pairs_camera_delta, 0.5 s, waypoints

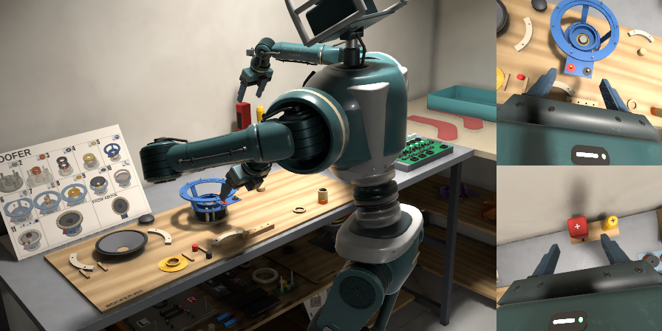R 5 -251 2106, -26 69 67, 77 -27 57, 77. L -33 71 1615, -36 55 75, 77 -28 57, 82. Base. Camera 776, -6 -93 -36

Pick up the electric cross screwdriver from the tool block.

R: position x=-3 y=+8 z=+9 rotation rx=+0.6 ry=-0.8 rz=+0.5 | L: position x=+0 y=+0 z=+0 rotation rx=+0.0 ry=+0.1 rz=+0.0 | base forward=+0 left=+0 turn_left=+0.0
